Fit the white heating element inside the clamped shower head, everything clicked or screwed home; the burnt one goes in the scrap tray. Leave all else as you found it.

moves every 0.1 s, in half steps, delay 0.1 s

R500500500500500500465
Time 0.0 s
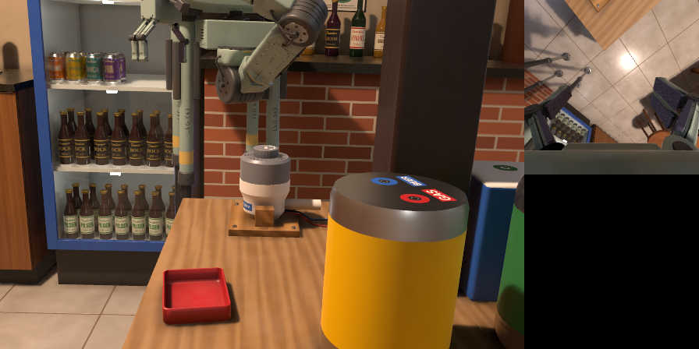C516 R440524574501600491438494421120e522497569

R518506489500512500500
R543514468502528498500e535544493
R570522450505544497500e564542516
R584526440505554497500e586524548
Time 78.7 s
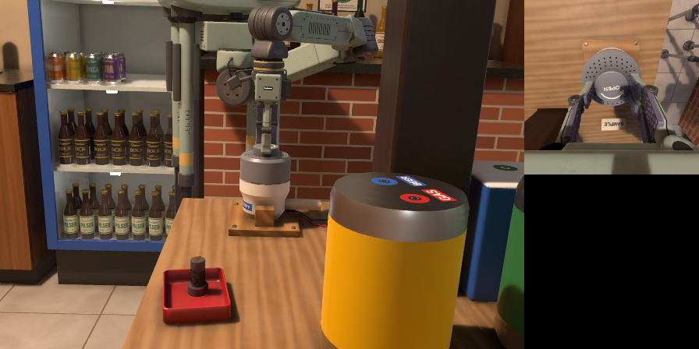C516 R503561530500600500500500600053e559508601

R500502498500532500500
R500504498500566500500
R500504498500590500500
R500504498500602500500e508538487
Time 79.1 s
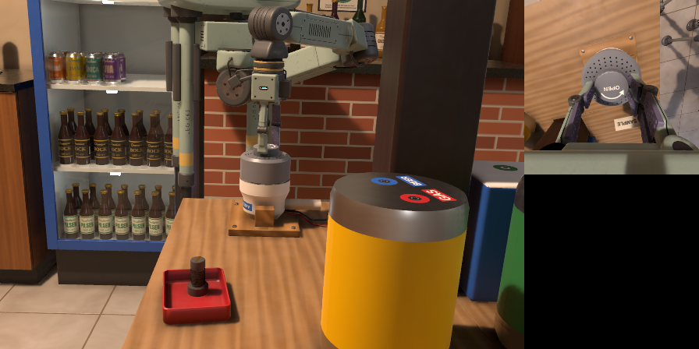C516 R503561530500600500547500588053e561513599

R500504498500608500500
R500504498500610500500e506534489
R500504498500610500500e502506498
R500502498500608500500e502502500
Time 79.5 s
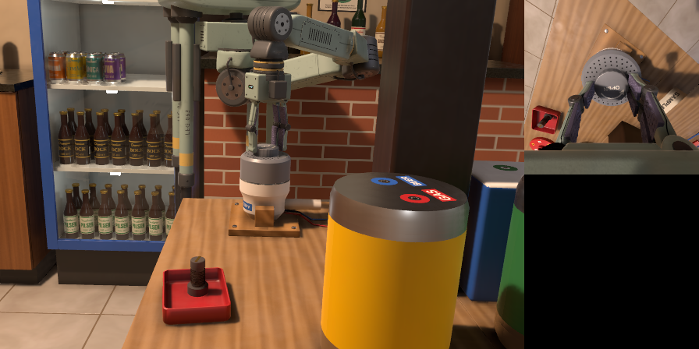C516 R503561530500600500592500538053e561518597

R500502498500610500500e502508498
R500502498500608500500e500500500
R500502498500606500500e502504500
R500502498500608500500e499492504
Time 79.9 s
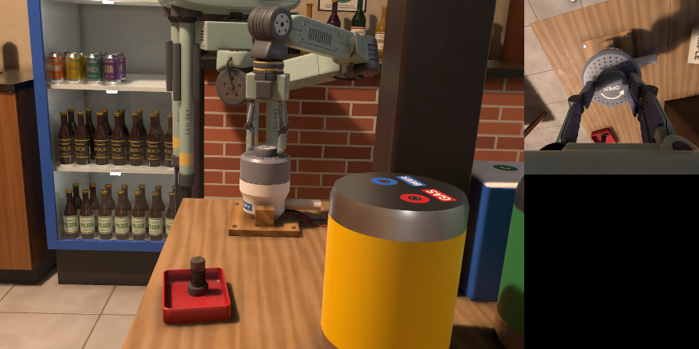C516 R503561530500600500592500461053e562519597

R500502498500608500500e500498502
R500502498500608500500e502510498
R500502498500610500500e500500500
R500502498500608500500e500504498
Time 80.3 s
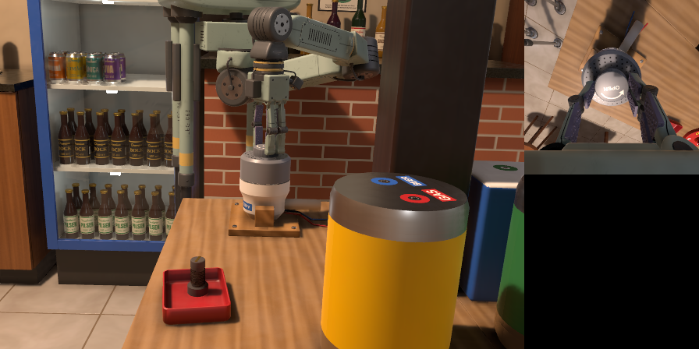C516 R503561530500600500528500404053e561519597

R500502498500606500500e500500500
R500502498500606500500e500498500
R500500500500608500500e500500500
R500500498500608500500e500496502
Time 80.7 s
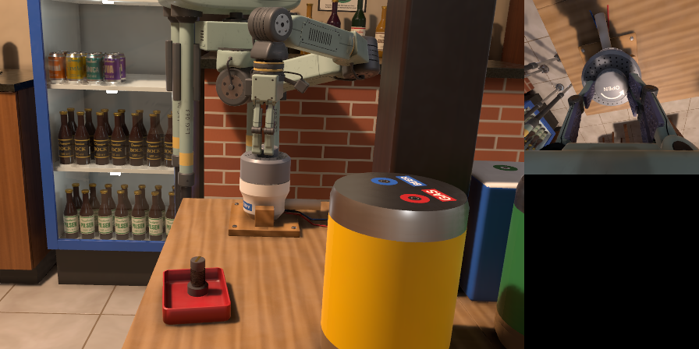C516 R503561530500600500461500408053e562519597

R500500498500608500500e498500498
R500500498500608500500e500500500
R500500498500608500500e500500500
R500500498500606500500e500500500
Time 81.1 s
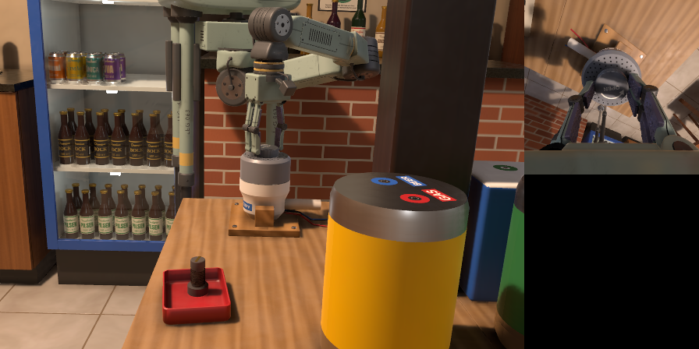C516 R503561530500600500407500463053e562519597

R500500498500606500500e498490502
R500500498500604500500
R500500498500592500500e501516492
R500500498500576500500
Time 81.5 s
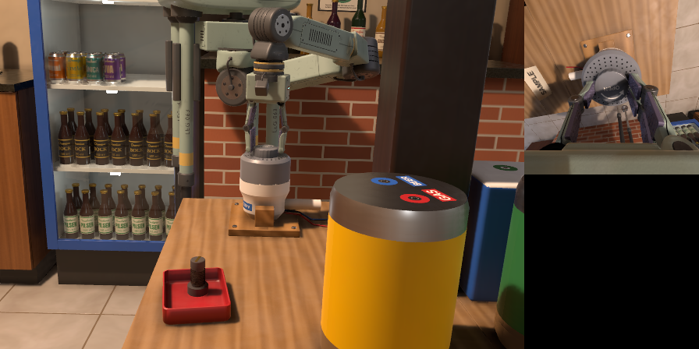C516 R503561530500600500409500541053e562521596

R500500498500542500500
R500498498500514500500
hold
hold
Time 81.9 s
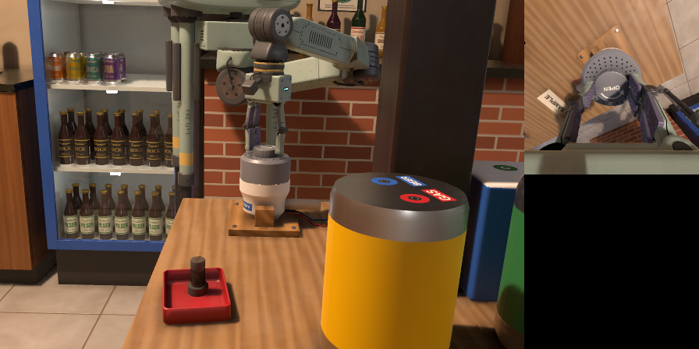C516 R503562530500600500415500552053e562522596

R500498498500500500513
hold
R500500500
hold
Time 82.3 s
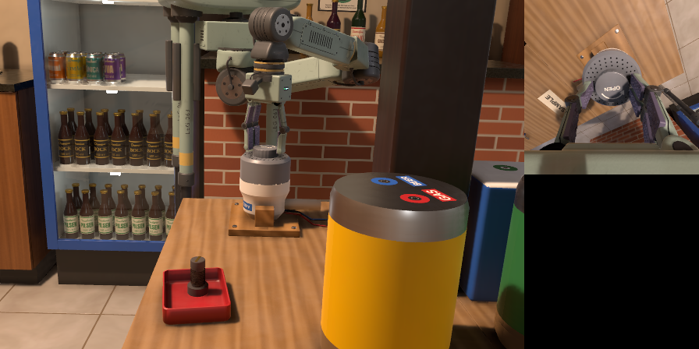C516 R503561530500600500415500552067e562522596

hold
hold
R500500500500484500500
R500500500500456500500e497482506
R500500500500430500500
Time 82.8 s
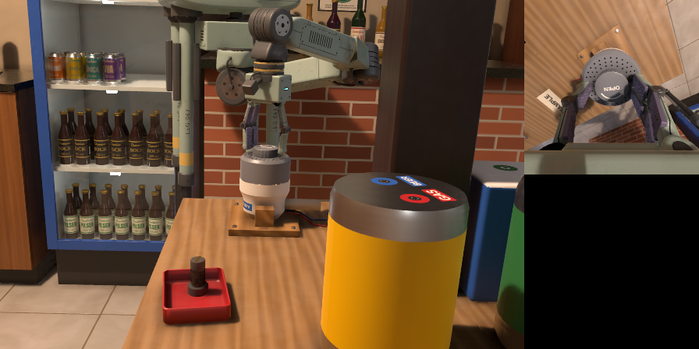C516 R503562530500600500411500545066e562521596

R500498500500412500500e496468512
R500500500500400500500
R500500500500400500500e494464513
R500500500500400500500
